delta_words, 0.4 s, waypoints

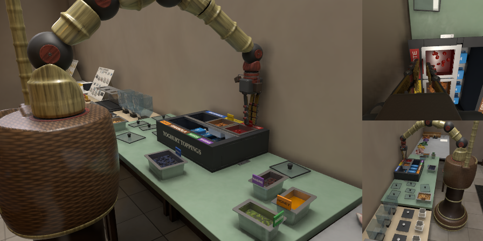R 283 352 1140, -1 100 -1, -83 -1 -55, 20. Base. Camera 491, -1 29 96, 100 3 0

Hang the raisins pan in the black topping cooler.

R left 6 up 36 near 34 tipaway 0 B500500500
